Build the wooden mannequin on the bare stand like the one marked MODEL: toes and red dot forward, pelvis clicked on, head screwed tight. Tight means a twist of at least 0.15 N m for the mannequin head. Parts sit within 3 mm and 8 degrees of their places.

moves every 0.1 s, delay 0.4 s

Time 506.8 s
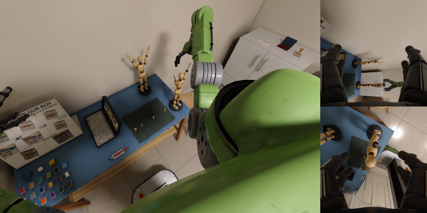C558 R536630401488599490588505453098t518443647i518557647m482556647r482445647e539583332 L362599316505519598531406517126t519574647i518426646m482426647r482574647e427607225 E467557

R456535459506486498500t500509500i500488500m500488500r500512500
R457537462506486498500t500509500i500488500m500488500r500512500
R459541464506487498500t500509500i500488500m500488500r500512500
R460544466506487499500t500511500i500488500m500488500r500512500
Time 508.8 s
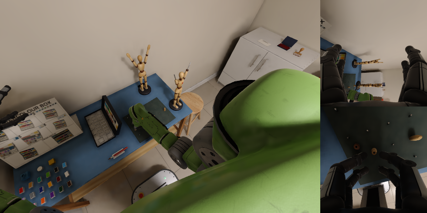C558 R467709345495599516593499536022t518481647i518519647m482519646r482481646e523633281 L362598316505519598531406517126t519574647i518426646m482426647r482574647e428605225 E467557

hold
R502500501
hold
hold
hold
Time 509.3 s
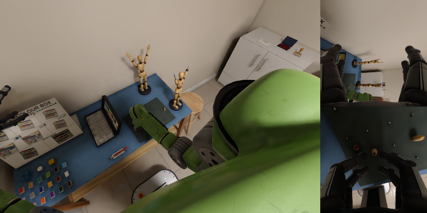C557 R467710346494599516593500536022t518481647i518519647m482519646r482481646e523634281 L362598317505519598531406517126t519574647i518426646m482426647r482574647e428605225 E467557

R501505500
R502511500
R502514500
R501512500
R501508499
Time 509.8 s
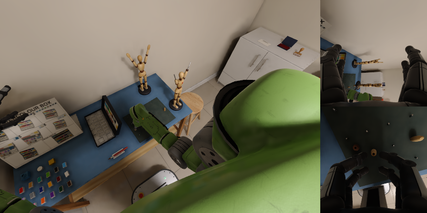C557 R467710346494599516593500536022t518481647i518519647m482519646r482481646e523634281 L362598316505519598531406517126t519574647i518426646m482426647r482574647e428605225 E467557

R502505499t500503500i500497500m500498500r500502500
Rt500505500i500495500m500496500r500504500
Ri500495500
Rt500505500i500494500m500496500r500504500
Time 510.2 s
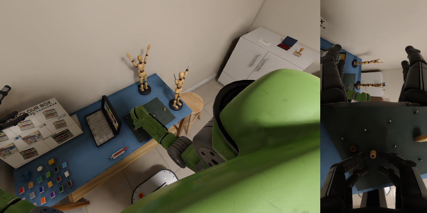C557 R467715346494599516593500536022t518481647i518519647m482519646r482481646e522635282 L362598316505519598531406517126t519574647i518426646m482426647r482574647e428605225 E467557

Rt500505500i500494499m500496500r500504500
Rt500502500m500496500r500504500
Rt500499499i500499499m500496500r500504500
Rt500499499m500496500r500504500
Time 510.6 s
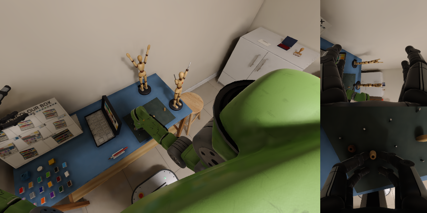C557 R468716346494599516593500536014t518485647i518515647m482516646r482484646e522635282 L362598316505519598531406517126t519574647i518426646m482426647r482574647e428605225 E467557

Rm500496500r500504500
Rm500496500r500504500
Rm500495500r500504500
Rr500504500
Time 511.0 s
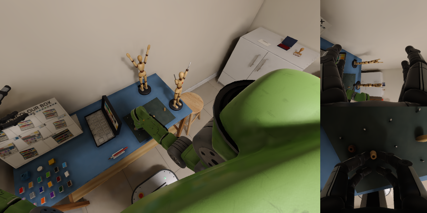C557 R468716346494599516593500536011t518486647i518513647m482512646r482488646e522635282 L362598317505519598531406517126t519574647i518426646m482426647r482574647e428605225 E467557

Rt500502499i500497499m500497499r500502499
Rt500507498i500490497m500492496r500508496
Rt500511496i500484493m500486492r500514492
Rt500511496i500484493m500485492r500515493
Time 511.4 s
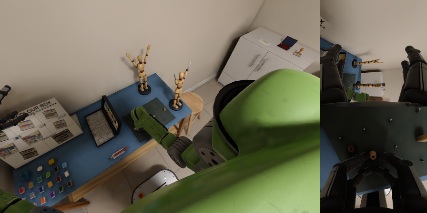C557 R468716346494599516593500536012t518485646i518513646m482507647r482492646e522635282 L362598316505519598531406517126t519574647i518426646m482426647r482574647e428605225 E467557

R500499499t500511496i500484493r500515493
R500495499
R501490500
R501484500t500511495
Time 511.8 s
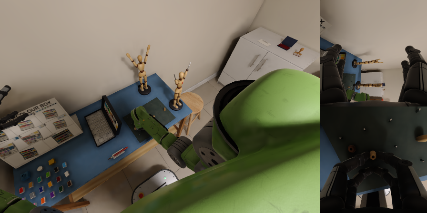C557 R468716346494599516593500536009t518487646i518512646m482505646r482494646e522635282 L362598316505519598531406517126t519574647i518426646m482426647r482574647e428605225 E467557

R501479499
R501472499
R501468499
R501473500
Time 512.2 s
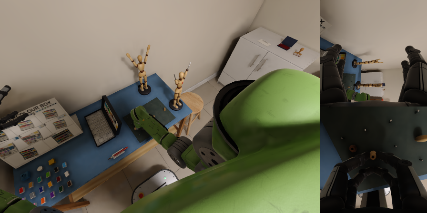C557 R467714346494598516593500536008t518487646i518511646m482505646r482494646e523635281 L362598316505519598531406517126t519574647i518426646m482426647r482574647e428605225 E467557

R501481500
R501490500500499500500
hold
R501500500500500500500
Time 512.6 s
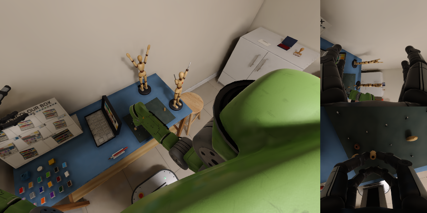C557 R467704346494598516593500536008t518487646i518511646m482505646r482494646e524633280 L362598316505519598531406517126t519574647i518426646m482426647r482574647e428605225 E467557

hold
L500499500
R500499499 L493499502
L484500506
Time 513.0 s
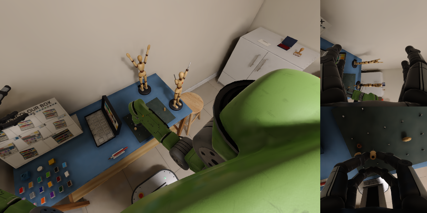C557 R467699346494598516593500536008t518487646i518511646m482505646r482494646e524632280 L362598317505519598531406517126t519574647i518426646m482426647r482574647e428605225 E467557

L473500511
L466500515
Re500499500 L464499516e465495515
L467498514
L475497510
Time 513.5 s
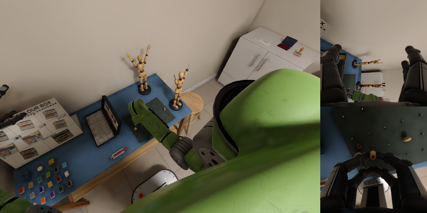C557 R467699346494598517593500536008t518487646i518511646m482505646r482494646e524632280 L358598318505519598531406517126t519574647i518426646m482426647r482574647e424604227 E467557

L485497506
L494498503
hold
hold
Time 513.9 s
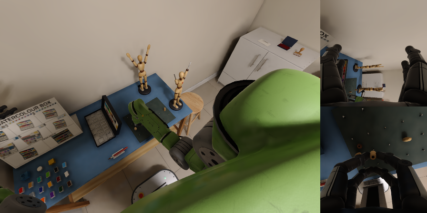C558 R468699346494598516593500536008t518487646i518511646m482505646r482494646e525631280 L345598324506519598531406516126t519574647i518426646m482426647r482574647e411601233 E467557

hold
hold
L501499499
L502499499
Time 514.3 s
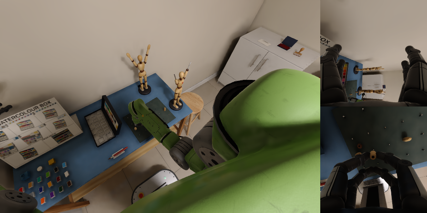C557 R467698346494598517593500536008t518487646i518511646m482505646r482494646e524631280 L340597326505519598531406517126t519574647i518426646m482426647r482574647e407599234 E467557

hold
L503499500
hold
hold
hold
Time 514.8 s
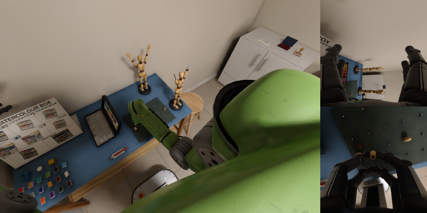C558 R467699346494598516593500536008t518487646i518511646m482505646r482494646e524631280 L340597326505519598531406517126t519574647i518426646m482426647r482574647e407599234 E467557

B499497499
B495488495
B489475489
B483462484
B478452480
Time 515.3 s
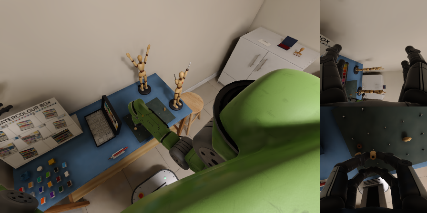C558 R467699346494598516593500536008t518487646i518511646m482505646r482494646e524631280 L340597326505519598531406517126t519574647i518426646m482426647r482574647e407600234 E467557

B475445477
B473441475
B474441475
B475446477
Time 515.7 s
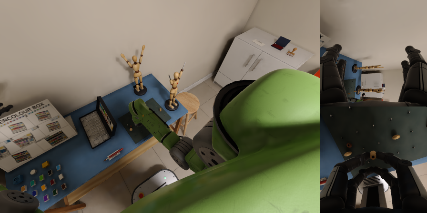C557 R470699347495598517593499536008t518487646i518511646m482505646r482494646e529631280 L342598327505519598530406517126t519574647i518426646m482426647r482574647e411600235 E467557

B479454480
B483463484
R498499498 B489475489
B495488494
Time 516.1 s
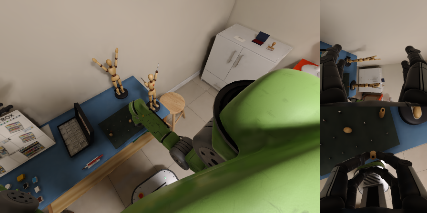C558 R467698346493598516593500536008t518487646i518511646m482505646r482494646e523631279 L340597326505519598531406517126t519574647i518426646m482426647r482574647e406600234 E467557

hold
hold
hold
hold
